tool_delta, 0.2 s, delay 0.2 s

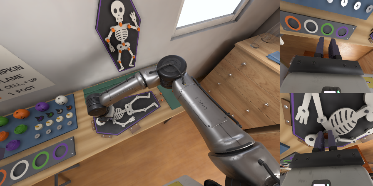R -180 536 148, 1 100 0, 100 -1 -1, 13. L -519 400 -34, 0 100 0, 91 0 41, 18. Camera 579, 0 87 49, 100 0 0

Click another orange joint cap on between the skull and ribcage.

R500500511500500500487 L500500500
